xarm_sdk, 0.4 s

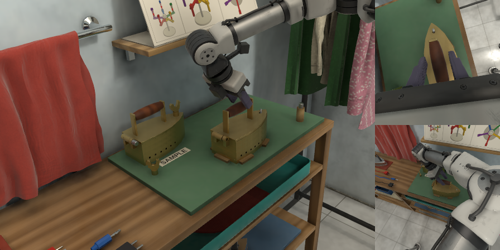R 652 323 164, 34 -48 -81, -83 -56 -2, 44. Base. Camera -264 554 603, 88 -8 -47, -13 -99 -7
arm.set_servo_cartesian([652.2, 323.0, 163.7, -178.8, -35.9, -56.9])
arm.set_gripper_position(339)
base.move(0.0, 0.0, 0.0)

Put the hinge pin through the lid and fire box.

arm.set_servo_cartesian([688.3, 267.9, 191.7, -178.9, -16.2, -77.8])
arm.set_gripper_position(278)
base.move(-0.1, 0.1, 0.0)
